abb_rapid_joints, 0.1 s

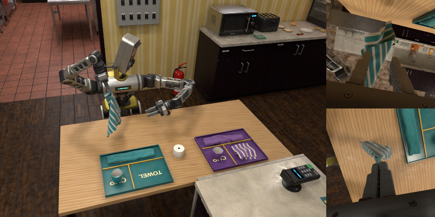R joints 138 30 -88 72 -51 109 -34, 400 -128 378, 13 24 -96, 99 -3 13, 2. L joints 86 68 -81 111 154 -52 -69, 404 111 167, 0 -96 -28, 100 0 0, 34. Torso joints 289. Base. Camera 1707 -229 1178, -77 26 -58, 29 95 4
T_ROB_R: MoveAbsJ [138.4,30.4,-88.4,72.3,-50.9,109.1,-33.7], vmax, fine, tool0;
T_ROB_R: g_MoveTo 1.8;
T_ROB_L: MoveAbsJ [85.8,68.0,-80.5,110.8,154.4,-51.7,-68.8], vmax, fine, tool0;
T_ROB_L: g_MoveTo 33.9;
Set_torso [289.4];
Set_base [0.0,0.0,0.0];

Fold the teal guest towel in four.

T_ROB_R: g_MoveTo 2.9;
